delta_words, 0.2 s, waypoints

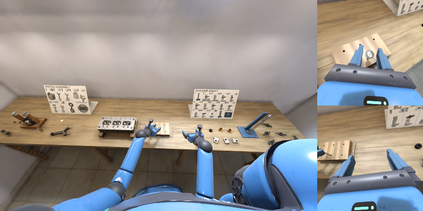R 242 738 392, -7 65 76, 100 0 10, 94. L -11 790 464, 47 61 63, 80 0 -60, 40. Base. Camera 906, 0 74 67, 100 0 0

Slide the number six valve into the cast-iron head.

R right 0 L down 1 tipaway 0 close 25 B501500500
